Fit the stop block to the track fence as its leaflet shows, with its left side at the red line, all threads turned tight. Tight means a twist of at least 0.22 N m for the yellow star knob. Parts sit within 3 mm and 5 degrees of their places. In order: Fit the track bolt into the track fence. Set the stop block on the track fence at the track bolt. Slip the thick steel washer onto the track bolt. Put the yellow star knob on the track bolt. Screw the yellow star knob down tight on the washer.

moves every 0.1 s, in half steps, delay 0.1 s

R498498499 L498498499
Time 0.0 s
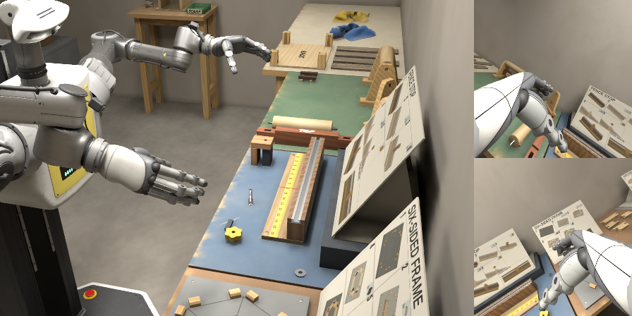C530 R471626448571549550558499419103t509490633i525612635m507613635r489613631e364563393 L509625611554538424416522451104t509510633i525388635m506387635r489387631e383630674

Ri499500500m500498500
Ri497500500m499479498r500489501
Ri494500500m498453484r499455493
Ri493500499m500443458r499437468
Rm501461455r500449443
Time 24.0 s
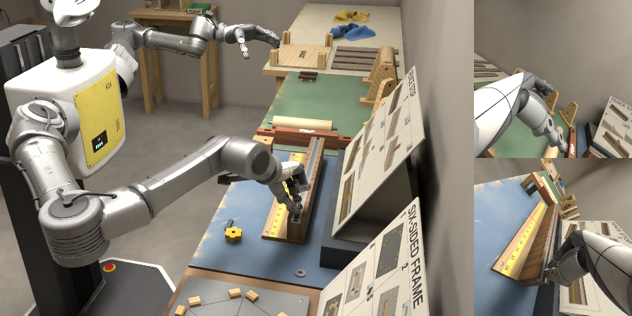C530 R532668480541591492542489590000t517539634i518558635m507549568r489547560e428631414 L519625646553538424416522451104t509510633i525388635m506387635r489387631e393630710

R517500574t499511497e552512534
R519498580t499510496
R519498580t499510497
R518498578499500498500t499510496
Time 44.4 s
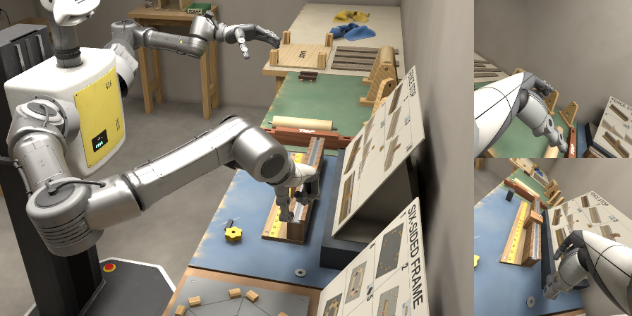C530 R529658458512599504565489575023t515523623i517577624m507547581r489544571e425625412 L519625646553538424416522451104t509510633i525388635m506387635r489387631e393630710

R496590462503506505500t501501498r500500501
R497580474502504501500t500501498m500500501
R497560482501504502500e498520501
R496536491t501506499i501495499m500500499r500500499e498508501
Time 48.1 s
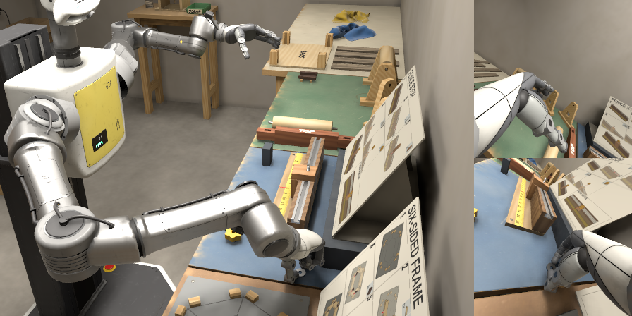C530 R530689448507599508571489570006t517534622i518566624m507547576r489544568e425639413 L519625646553538424416522451104t509510633i525388635m506387635r489387631e393630710

R498476501t500506498i501494497m500500497r500500497
R498472501t500506498m500500497r500501497
R498458501
R498440501t500506498i501494498m500500497r500501497
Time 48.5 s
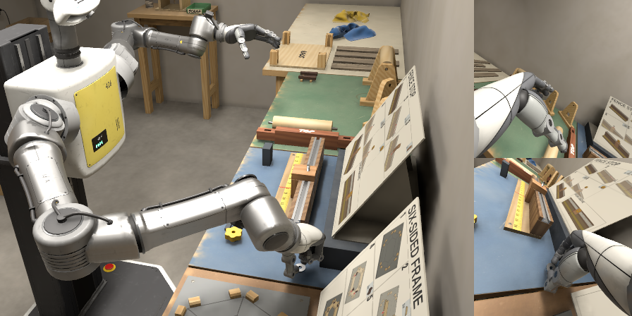C530 R530685448507599508571489570006t517534622i519566624m507547572r489544564e424637413 L519625646553538424416522451104t509510633i525388635m506387635r489387631e393630710

R501420502
R501410510t500506498m500501497r500501498e513454503
R506422538
R512442567
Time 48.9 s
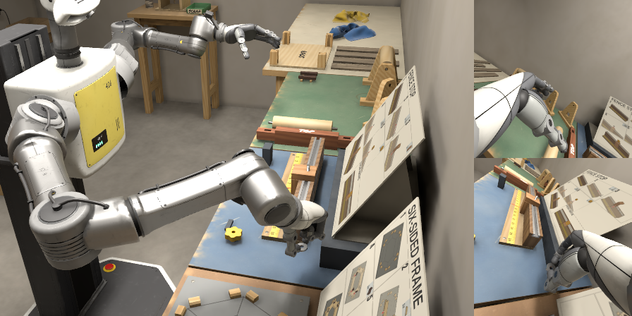C530 R531669449507599508571489570006t517534622i519566624m507547569r489545561e425629412 L519625646553538424416522451104t509510633i525388635m506387635r489387631e393630710

R517464587
R519482596
R520490598
R520490598
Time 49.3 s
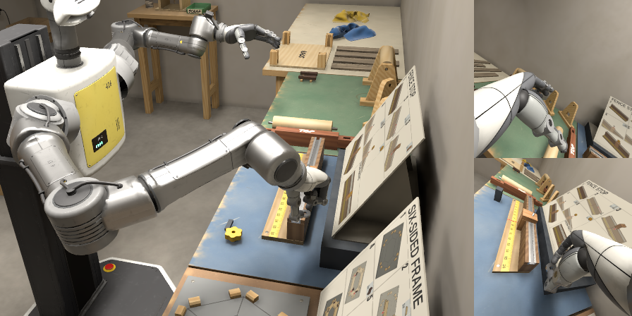C530 R534661466507599508571490570006t517534622i519566624m507548568r489546560e433626416 L519625646553538424416522451104t509510633i525388635m506387635r489387631e393630710

R518488599e548492533
R518490599
R517488597
R517490595
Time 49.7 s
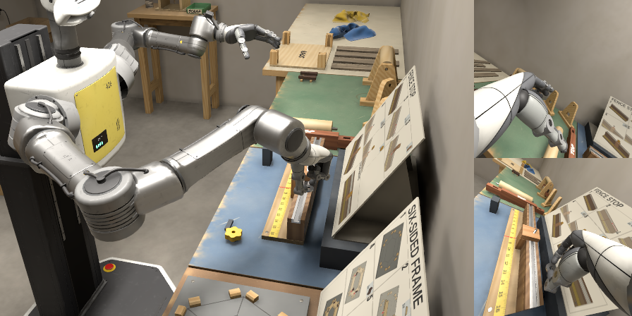C530 R539659488507599508571490570006t517534622i519566624m507548568r489546560e443625424 L519625646553538424416522451104t509510633i525388635m506387635r489387631e393630710

R515492587
R515492579
R511496563
R509498549
